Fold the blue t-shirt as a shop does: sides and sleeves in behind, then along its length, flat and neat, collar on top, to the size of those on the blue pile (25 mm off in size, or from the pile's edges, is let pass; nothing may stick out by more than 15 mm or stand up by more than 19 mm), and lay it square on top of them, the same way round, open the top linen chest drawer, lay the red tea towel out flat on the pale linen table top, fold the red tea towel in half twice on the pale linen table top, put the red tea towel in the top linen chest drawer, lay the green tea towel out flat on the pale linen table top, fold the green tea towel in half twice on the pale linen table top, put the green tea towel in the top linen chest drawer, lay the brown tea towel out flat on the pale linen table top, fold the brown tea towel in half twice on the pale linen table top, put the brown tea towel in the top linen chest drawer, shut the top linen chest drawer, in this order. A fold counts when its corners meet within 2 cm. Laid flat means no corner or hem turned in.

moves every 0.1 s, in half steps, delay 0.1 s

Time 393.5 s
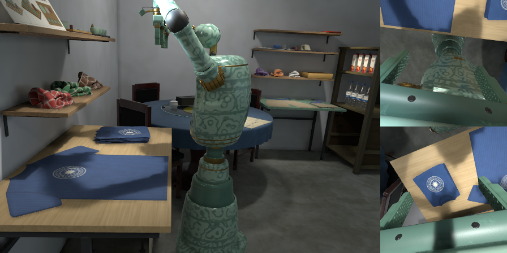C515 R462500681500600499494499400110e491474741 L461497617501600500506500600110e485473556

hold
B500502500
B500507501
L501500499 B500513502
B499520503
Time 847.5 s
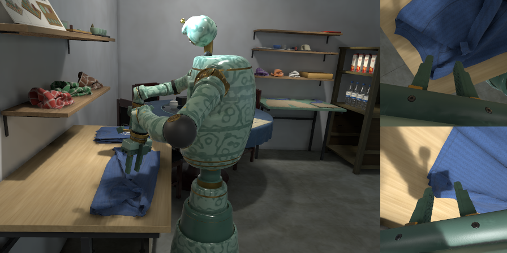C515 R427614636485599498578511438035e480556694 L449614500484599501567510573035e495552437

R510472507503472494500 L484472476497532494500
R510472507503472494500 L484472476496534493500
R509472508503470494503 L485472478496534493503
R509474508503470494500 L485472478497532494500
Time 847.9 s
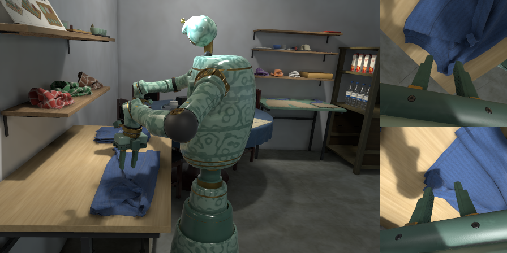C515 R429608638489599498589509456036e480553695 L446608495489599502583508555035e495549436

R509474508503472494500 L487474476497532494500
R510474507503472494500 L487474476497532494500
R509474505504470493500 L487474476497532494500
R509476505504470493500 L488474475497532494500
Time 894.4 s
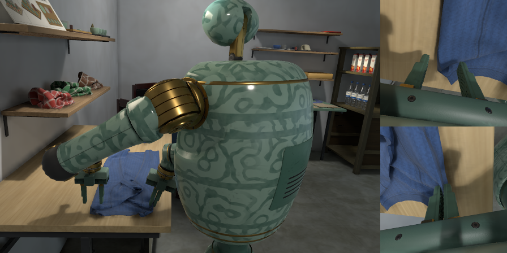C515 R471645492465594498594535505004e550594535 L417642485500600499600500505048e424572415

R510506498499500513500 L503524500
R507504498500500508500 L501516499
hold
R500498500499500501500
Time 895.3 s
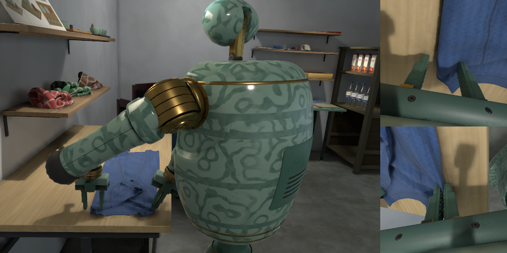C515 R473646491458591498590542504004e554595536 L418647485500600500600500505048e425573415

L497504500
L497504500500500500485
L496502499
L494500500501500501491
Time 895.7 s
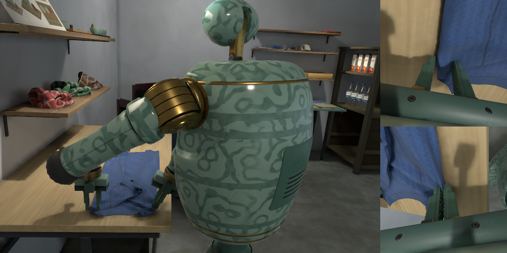C515 R473646491458591498590542504004e554595536 L417647485500600500600500505029e425574416

L494500500
L496500499500500500490
L496500499
L496498499500500500495
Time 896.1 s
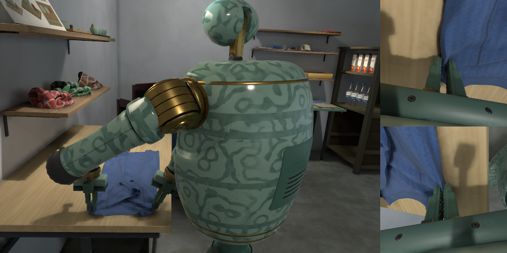C515 R473646491458591498590542504004e554595536 L416647485500600500600500505010e425574416

L497498500500500500495
hold
L500498500
hold
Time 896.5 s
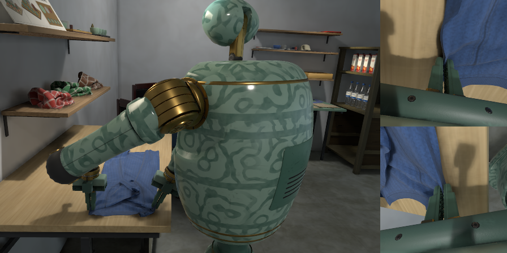C515 R473646491458591498590542504004e554595536 L415647485500600500600500505005e425573416

L500498500500500500490
hold
hold
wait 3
L496496499501500490500
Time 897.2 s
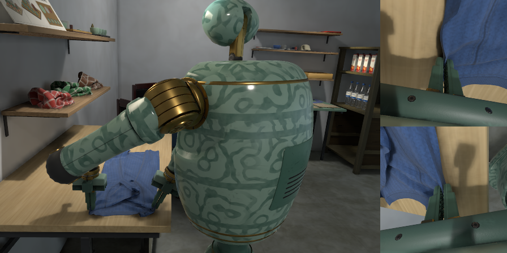C515 R473646491458591498590542504004e554595536 L415647485500600500600500505004e425573416

L491492497501500482500
L489492497502500477500
L489494497501500476500
L489496497502500474500
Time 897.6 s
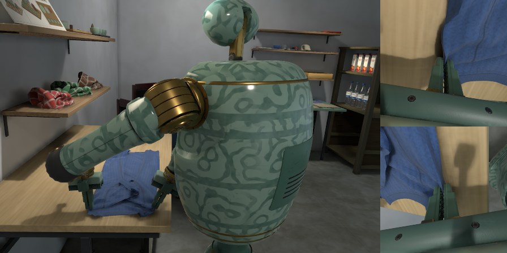C515 R473646491458591498590542504004e554595536 L413646484513599501599487505004e424572417

L489498497501500473500
R501500499 L489500497501500473500
L487502499502500474500
L493502499501500484500
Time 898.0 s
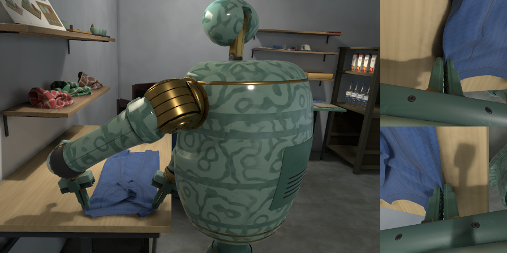C515 R473646491458591498590542504004e554595536 L411646484533594502594467505004e426572423

L499500499500500494500
hold
hold
R501500501
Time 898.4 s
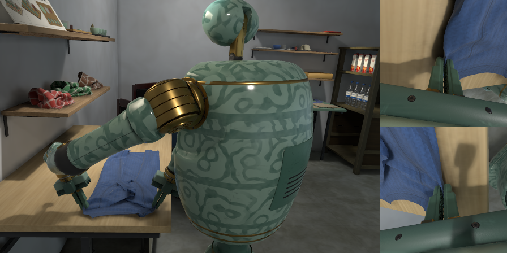C515 R473646491458591498590542504004e554595536 L410646484537593502593462505004e426572425

hold
hold
hold
R501500499501500493505 L499500499500500506510
R503502500502500486512 L497500500500500511512
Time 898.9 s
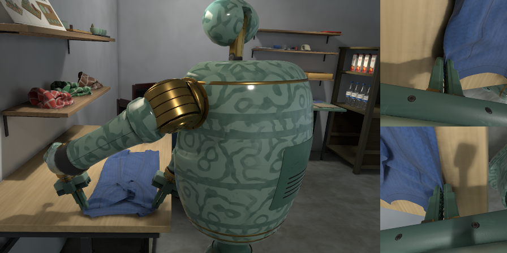C515 R473646492458591498591542504004e554595536 L410646484537593502593463505004e426572424

R503502500501500484500 L497500500499500516500
R506502500500500483500 L497502500499500516500
R508502500501500479500 L494502500499500518500
R511504500501500473500 L490502499498500523500
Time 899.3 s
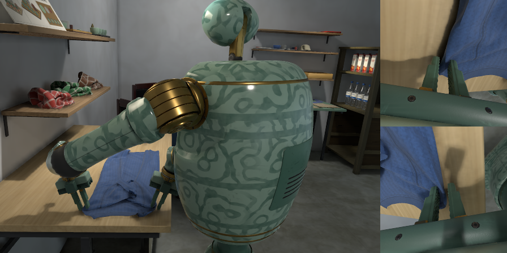C515 R474647492469595498595531505016e548594535 L409647484527596501596473505016e425572421

R511504500502500472500 L487502499498500526500
R511502500502500472503 L489502500499500524503
R513500501501500479500 L487502499501500520500
R514500500500500486500e491502492 L486500498500500511500
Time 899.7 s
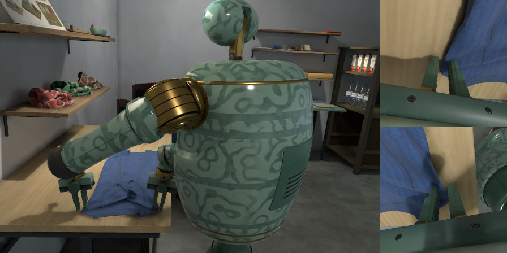C515 R476647492489599500599511505019e542593533 L407647484509600500599491505019e424572418

R514500500501500490500 L486500498500500508500
R517500500501500490500 L484498499500500508500
R516500501501500490500 L484500499500500508500
R514502500501500490500 L486500500499500507500
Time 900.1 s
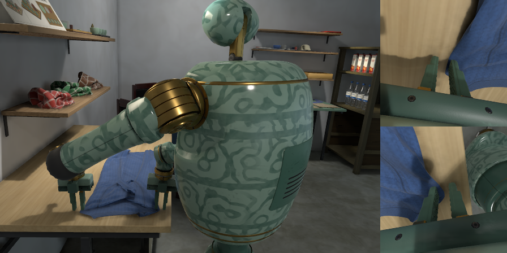C515 R479647492496600500600504505019e541593532 L403647483503600501600497505019e424572418

R508500500 L492500500
L497498500
hold
R500500500
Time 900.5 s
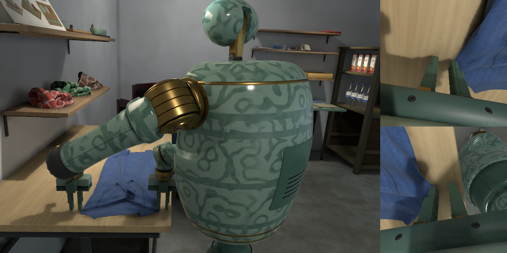C515 R481647492500600500600500505019e541593532 L402647483500600500600500505019e424572418

R500498500500500500503 L501496499500502500503
R501484499500508500500 L501484499500508500500
R500470497500518500504 L501470499501518501504
R498466496499524499500 L500464497501522501500
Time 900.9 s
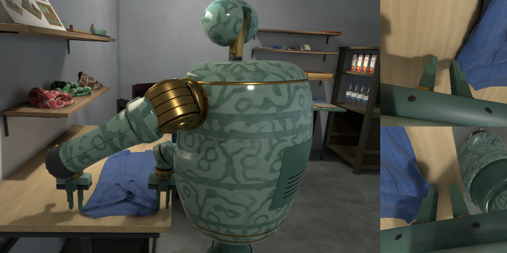C515 R481644492500600500600500499026e540592533 L402644483500600500600500498026e423570417

R498466496499524499500 L501466496500524500500
R498470496500530500500 L501472499499528499500
R497476497500534500504 L501476499500534500504
R497480497500536500500 L501480499500538500500
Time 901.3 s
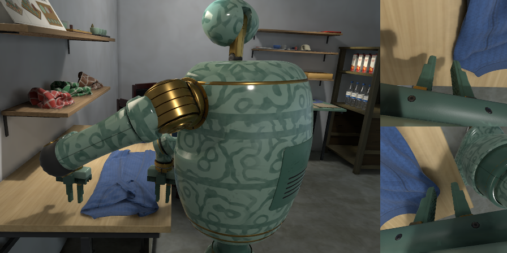C515 R480638491500600500597500477030e538591534 L402638483500600501597500477030e421568415

R497480497499538499500 L503480497500538500500
R498480496499538499500 L504480498499538501500
R497482497500538500504 L504480498499538501504
R494482497500536500500e490496499 L506482500500536500500
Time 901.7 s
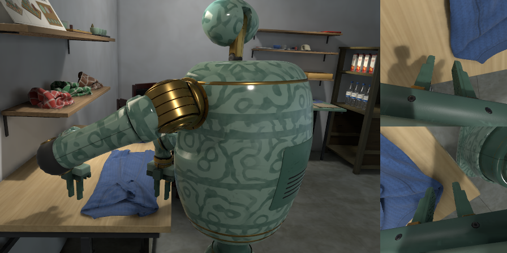C515 R479634490500600500587500451034e536589534 L403634483499600500587500451034e420566414

R494480497499536499500e489496497 L507480498500536500500
R496480496499538499500 L507480498500538500500
R496482496500538500504 L507480498500538500504
R494482497500538500500 L508482500500538500500
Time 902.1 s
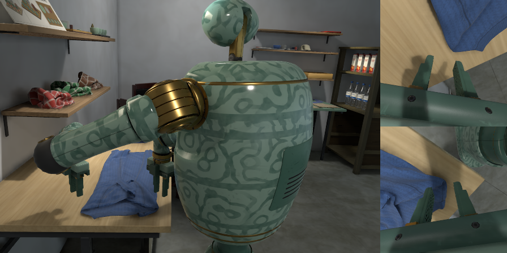C515 R478630490500600500570500429038e534588534 L404630482500600500570500429038e419565412

R494482497500538500500 L508482500500538500500
R493482496500538500500 L508482500500536500500
R493482496499536499504 L510482498500536500504
R493482496499536499500e486488500 L510482498500538500500
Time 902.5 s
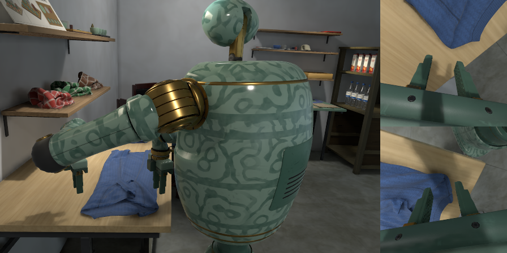C515 R476627489500600500548500412042e530585536 L406626482500600501548501412042e419564411

R491482497500538500500e486488500 L510484498500538500500
R491484497500538500500e484486502 L511484500500538500500
R493484496499538499504e483484503 L513484501500538500504
R491484497499536499500e484484502 L513482501499536501500
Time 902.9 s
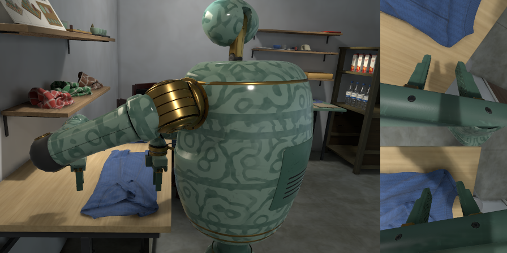C515 R475623488500600500521500402046e527582536 L408623482500600501521501402046e418563411

R491486497500534500500e486486503 L511484500499534501500
R494490497500522500500e490490502 L507490498500522500500
hold
L501500499
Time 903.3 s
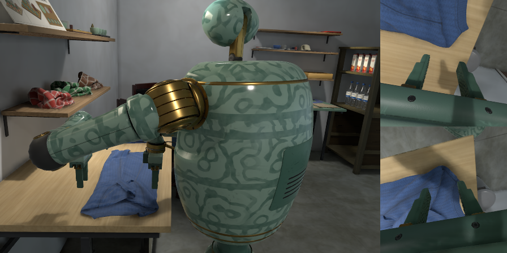C515 R473621488500600500505500400046e525580536 L409621482500600500505501400046e418562411

R503500500500500500500
hold
hold
R497538503503500500500 L503538500503500500500
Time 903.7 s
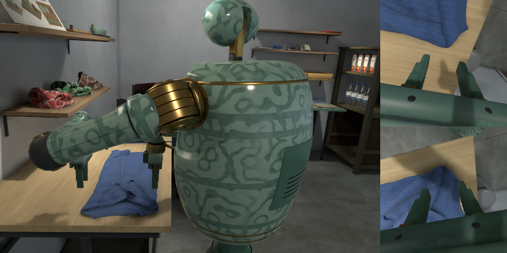C515 R473621488500600500505500400046e525580536 L409621482500600500505500400046e418563411

R494574503507500501503 L504574501506500500503
R496584502507500501500 L504584501508500500500
R496572502507500501503 L504574501510500501503
R497562503509500503500e515528473 L503562500509500503500
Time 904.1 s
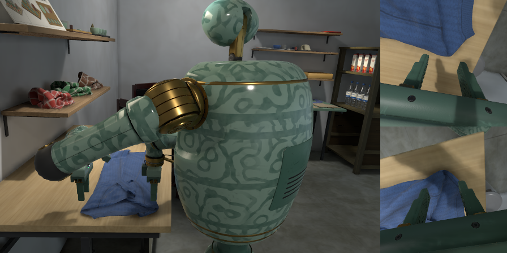C515 R472637489500600505505505400050e529587530 L410637482500600505505505400050e422571410

R497550503509500503500e512522476 L501548501507500501500
R500538503 L501536501
R500528500 L501528501
R501520499 L500522500501500501500
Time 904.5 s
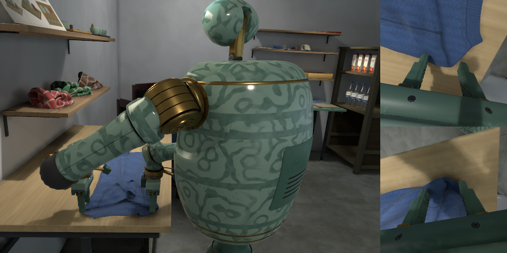C515 R472646489500600508505508400050e531590527 L410646483500600508505508400050e425574410

R501514499 L500514500
R501512499 L501510499
R500510500 L501510499
hold
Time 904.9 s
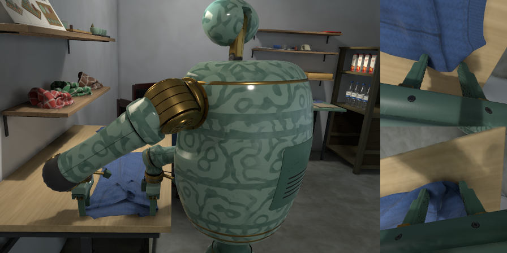C515 R472648489499600509505509400050e532591526 L410648483499600509505509401050e425576410

hold
hold
R500504500503500500495 L501504501501500499494
R500504503503500500490 L500504503503500500490
R500504503503500500500 L500504503504500501500
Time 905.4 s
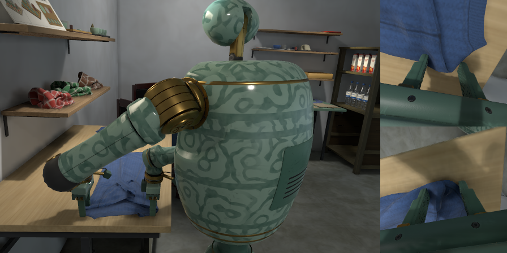C515 R472649489499600509505509401040e532591526 L410648483500600509505509401040e426576410

R502504504504500498494 L500504503504500501493
R502504504
R502506504504500498494 L500504503503500500495
R500506506
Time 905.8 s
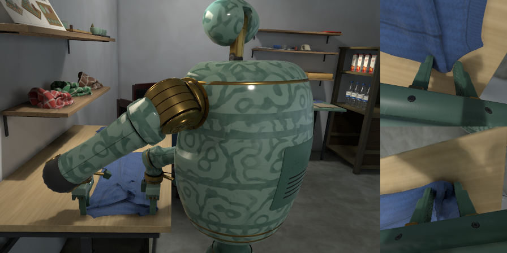C515 R472649490499599511505511401029e531591526 L410648483499599511505511401029e426576409

R500506506503500500494 L500504503503500500494
R502506507503500500500 L499504504504500501500
R503504506504500498494 L499504504504500501494
R502504504504500498500 L500504503503500500500
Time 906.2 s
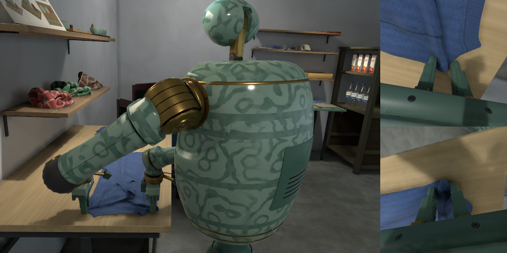C515 R472649490499599513505513401018e531591526 L410648484499599513505513401018e426576408

R502504504503500500494 L500502503503500500494
R502504504503500500500 L500502503503500500500
R502504504503500500494 L500502503503500500493
R502504504500500500494 L500502503500500500493
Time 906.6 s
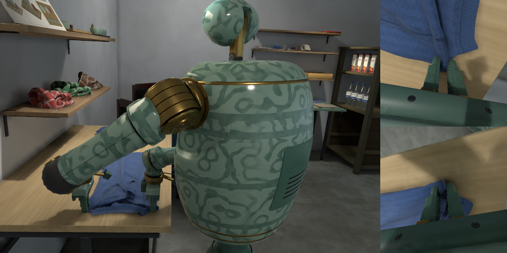C515 R472648491499599515505515401007e531591525 L410648485499599515505516401005e426576408

R503504503496500499500 L500502500497500500500
L500502500494500500500
R501502501496502499500 L500502500494498500500
hold
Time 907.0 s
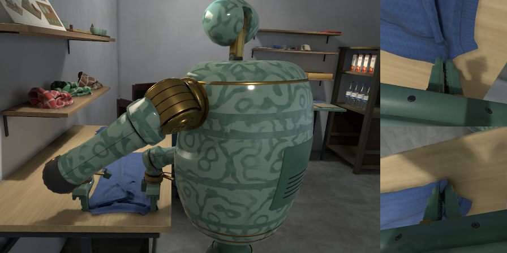C515 R472648491499599514505514401007e531591526 L410648485499599513505513401004e426576409

L499502499499500499500
hold
hold
L500502500
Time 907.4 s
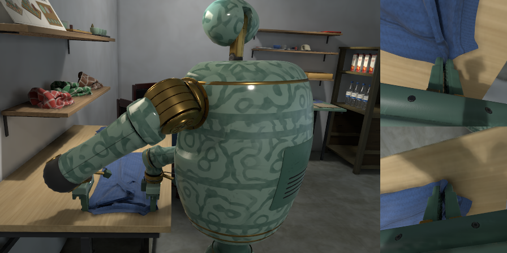C515 R472648491499599513505513401007e531591526 L410648485500599513505513401004e426576410

R501500501499500499500 L499500501499500501500
R502488504496500499500 L497488503494500500500
R500474508493500499500 L494474506492500500500
R500466511490500499500 L495464511490500499500
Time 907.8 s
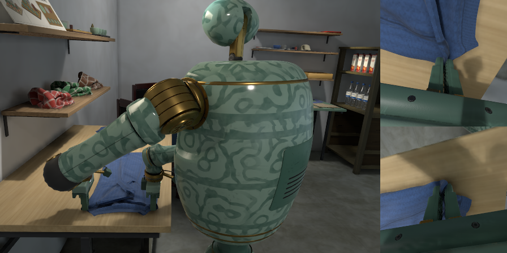C515 R472646492499600510505510401006e532590528 L410646485499600510505510401004e425575412

R500462514490500499490 L496462516490500499500
R501460520489498500500 L498458520489500500500
R499458524487500499500 L499458524489500500500
R498456531487500499500 L499456530487500499500
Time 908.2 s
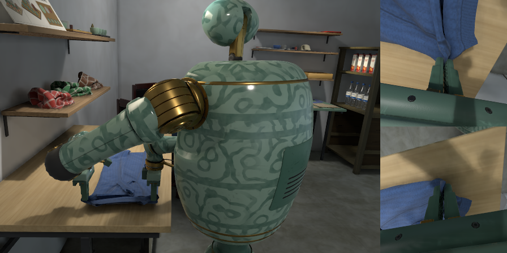C515 R472637496499600501505501400005e533587534 L409637490500600502505502400004e424571419

R500456535487500499500 L500454535487500499500
R500456538487500499500 L500454538486500500500
R500458538489500497500 L501456537486500500500
R498458537490500499500 L501456537490500499500
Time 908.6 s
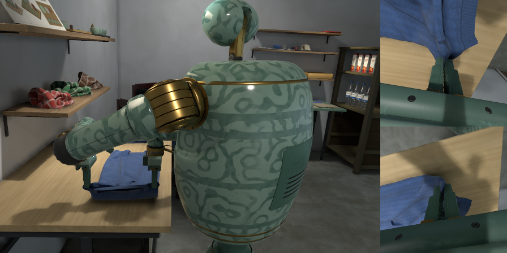C515 R471628504500600492505492400005e535582541 L409628497500600492505492400004e424565432

R500458535493500499500 L500458535494500500500
R501460534494500500500 L498460534493500502500
R499462533494500500500 L499460533493500502500
R500462535493500499500e505480521 L501460534494500500500
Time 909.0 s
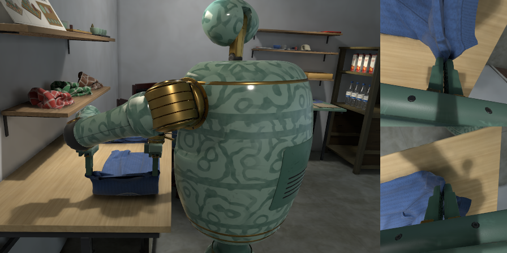C515 R471620511500599487505487401005e536577548 L408619505501599487505487401004e427559443

R500462535493500499500e503480520 L500462535494500500500
R500462535493500499500e505478521 L498464534494502500500
R500462535493500499500 L500464535493502502500
R500462535493500499500 L500462535493500502500
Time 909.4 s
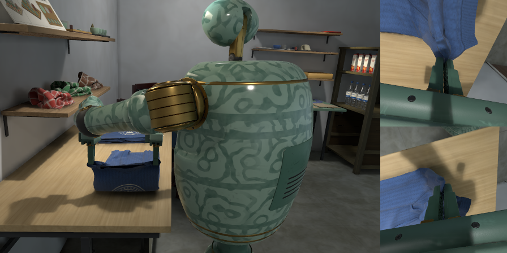C515 R470612519501598482505482402005e537572552 L408612512501598482505482402004e433552455

R499468530494498500500 L501466531494500500500
R500482517 L500480517497500500500
hold
R500498497
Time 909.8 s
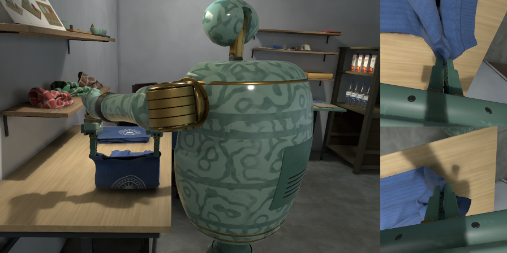C515 R470607523501598479505479402005e537569554 L408607517501598479505479402004e440545464

hold
hold
hold
L500498500
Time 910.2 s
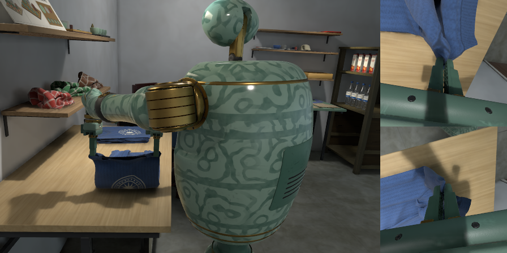C515 R470607523501598479505479402005e537569554 L408607517501598479505479402004e440545464

hold
hold
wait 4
B502498500
B505496500
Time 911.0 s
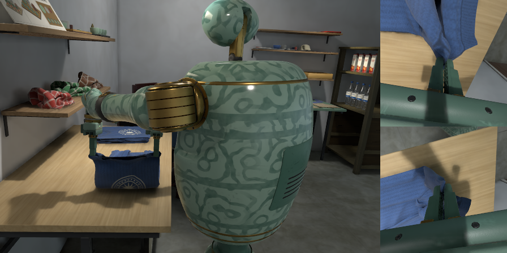C515 R470607523501598480505479402005e537569555 L408607517501598479505479402004e441545465

B507493500
B509491500
B511489500
B513487500
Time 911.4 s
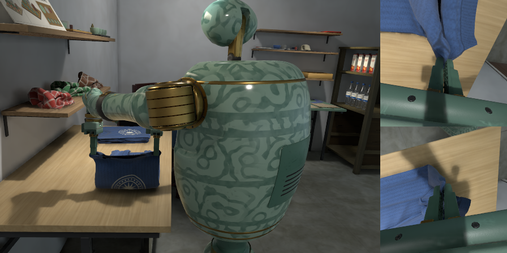C515 R470607528501598480505479402005e537569560 L407607521501598479505479402004e440545470

B516485500
R501500501 B518484500
B519482500
B520480501
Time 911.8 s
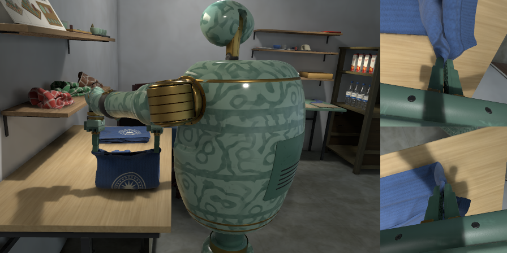C515 R469607537501598479505479402005e536569570 L406607531501598479505479402004e439545480

B522479501
B523478500
B524477500
B525476500
